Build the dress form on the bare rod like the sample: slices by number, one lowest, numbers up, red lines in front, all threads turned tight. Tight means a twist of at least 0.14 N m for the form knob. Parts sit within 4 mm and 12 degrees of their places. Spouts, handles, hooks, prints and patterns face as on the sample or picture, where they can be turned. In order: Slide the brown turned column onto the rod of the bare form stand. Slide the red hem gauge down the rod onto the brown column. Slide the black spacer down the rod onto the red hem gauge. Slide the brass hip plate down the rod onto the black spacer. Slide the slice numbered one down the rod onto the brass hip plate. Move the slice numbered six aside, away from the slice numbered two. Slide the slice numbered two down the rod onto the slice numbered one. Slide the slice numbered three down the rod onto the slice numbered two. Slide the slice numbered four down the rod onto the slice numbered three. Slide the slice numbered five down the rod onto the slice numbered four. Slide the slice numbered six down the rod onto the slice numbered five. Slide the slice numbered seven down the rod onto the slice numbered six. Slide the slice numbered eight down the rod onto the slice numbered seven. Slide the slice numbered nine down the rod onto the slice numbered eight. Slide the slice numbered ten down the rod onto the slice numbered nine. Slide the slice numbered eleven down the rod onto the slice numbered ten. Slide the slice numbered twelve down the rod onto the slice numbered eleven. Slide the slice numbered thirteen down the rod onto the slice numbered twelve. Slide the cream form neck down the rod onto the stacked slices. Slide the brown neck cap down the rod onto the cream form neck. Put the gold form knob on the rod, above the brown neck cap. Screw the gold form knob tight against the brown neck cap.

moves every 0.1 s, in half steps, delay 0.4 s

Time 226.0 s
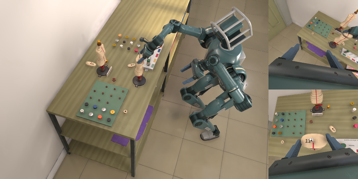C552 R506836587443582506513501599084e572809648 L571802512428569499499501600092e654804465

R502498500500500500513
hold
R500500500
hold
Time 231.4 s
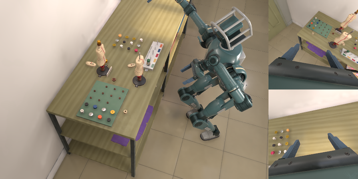C552 R530831775436575518527500596097e615822719 L571802511428569498498501600092e654804465

B546498570
B548498574
B547498574
B544498570
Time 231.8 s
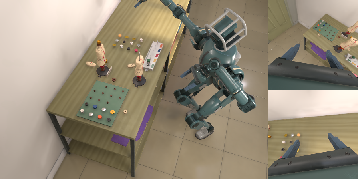C552 R495831754434575509514500599097e591822711 L571802497428569488485501599092e659804463

B540498564
B535498555
B528498543
B519499529
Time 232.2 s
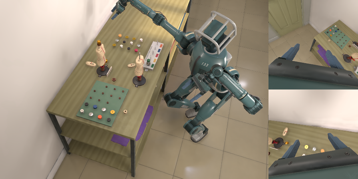C552 R444831708434575495492499600097e548822688 L574802474433569473464501593092e668804460

B509499514
hold
R502500502
hold
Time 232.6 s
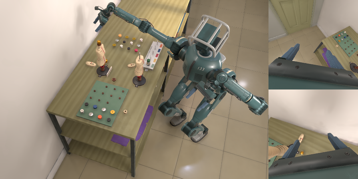C552 R416831671436575485477499597097e519822664 L580802459438569464450501587092e675804459

hold
hold
hold
R490528481500494502495
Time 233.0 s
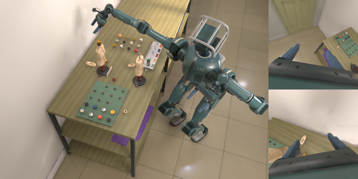C552 R414831668436575484476500597097e515822660 L581802458438569463449501586092e676804459

R477556459499488504500
R466576449499482504500
R460582447498478504500
R460586447498478504500
R464590447498480504500
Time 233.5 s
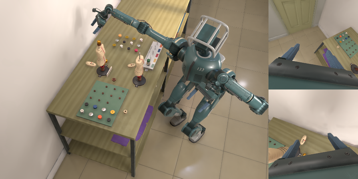C552 R413833666435575483474499597095e515823661 L581802458438569463449501586092e676804459

R475592446497480506500
R485590444497480506500
R496586439498484504500
R500578437498486504500
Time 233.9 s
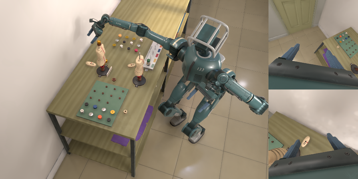C552 R405850654437573473461500592092e512828657 L581802458438569463449501586092e676804459

R505568444498490504500
R508558455498492502500
R508550471
R504540482500498502500
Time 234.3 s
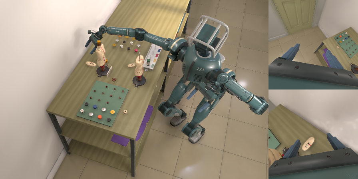C552 R401870642439570463449500586092e510835654 L581802458438569463449501586092e676804459

R503522492
hold
hold
hold
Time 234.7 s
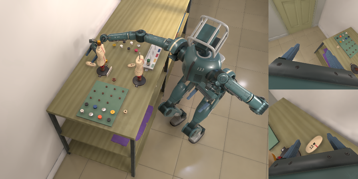C552 R403883633440569459444500583092e511839655 L581802458438569463449501586092e676804459

hold
hold
R500500502
hold
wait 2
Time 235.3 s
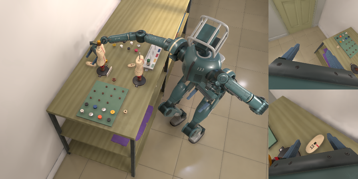C552 R403886632439568459443500582092e511840656 L581802458438569463449501586092e676804459

R498520498
R497536496
R499542496
R500536500
R500528502
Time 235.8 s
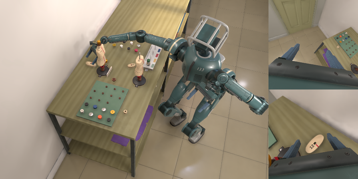C552 R403886632439568459443500582092e511840656 L581802458438569463449501586092e676804459

R500520500
hold
R500502500
hold
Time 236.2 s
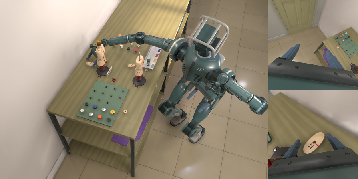C552 R403894632439568459443500582092e510843654 L581802458438569463449501586092e676804459

hold
R500500500500500500460
R500500500500500500460
R500500500500500500460
R500500500500500500460
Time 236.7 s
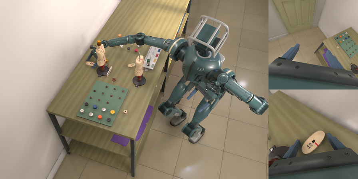C552 R403896631439568459443500582092e510844653 L581802458438569463449501586092e676804459

hold
hold
hold
hold
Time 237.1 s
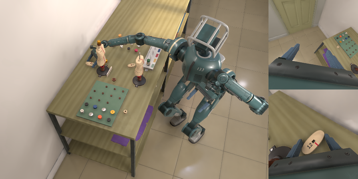C552 R403896631439568459443500582072e510844653 L581802458438569463449501586092e676804459

hold
hold
hold
hold
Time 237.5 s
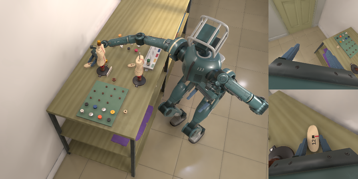C552 R403896631439568459443500582041e510844653 L581802458438569463449501586092e676804459

R494500497500502500506
R489500493500506500500
R485500490500508500500
R485498490500508500500
hold
R498500500500502500500
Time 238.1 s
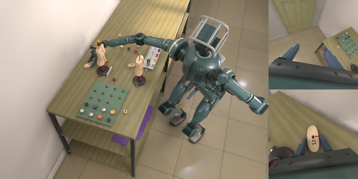C552 R402896631439568459444500583047e510844652 L581802458438569463449501586092e676804459

hold
R500500500
R500500498500500500460
R500500498500500500460
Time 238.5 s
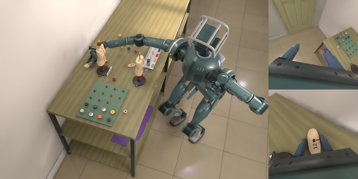C552 R400896629437568462448500585047e508845650 L581802458438569463449501586092e676804459

R500500500500500500460
R500500502500500500490
R500500500500500500490
R500500500500500500490
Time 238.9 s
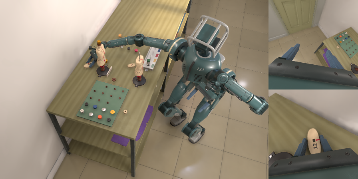C552 R400896629437568462448500586040e508845650 L581802458438569463449501586092e676804459

R500500500
hold
hold
hold
hold
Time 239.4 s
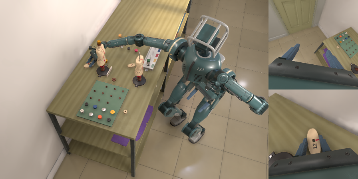C552 R400896630437568462448500586039e508845650 L581802458438569463449501586092e676804459

R501480520
R503456541500502500500
R501430555500512500500
R495416552498524500500
R492402543500530500500
R494394533500530500500
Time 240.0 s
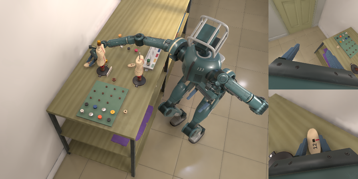C552 R400893632437568463448500586039e509844650 L580802458438569463449501586092e676804459

R498390528500532500500
R505392523500532500500
R514392520500534500500
R522392517500534500500
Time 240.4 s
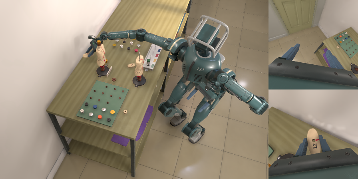C552 R399874642432568473463500593039e512837656 L581802458438569463449501586092e676804459

R532394516500534500500
R543398513500534500500
R549402510500534500500
R550408506500534500500e502476498
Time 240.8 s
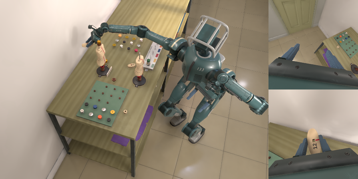C552 R401851647427568490487500599039e514831660 L581802458438569463449501586092e676804459

R543416508500530500500
R533428508502524500500
R518460504500514500500
R506486501500506500500
